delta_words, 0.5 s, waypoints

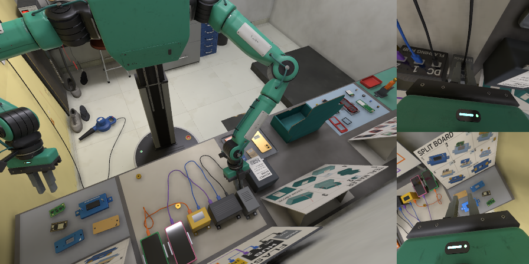R -436 611 220, 7 87 -49, -99 1 -14, 23. L 207 940 350, 22 86 -46, 90 0 44, 10. Base. Camera 1816, 2 82 57, 100 -2 0

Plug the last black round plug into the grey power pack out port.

R away 1 tipaway 0 L left 2 up 8 away 5 open 12 B500500500
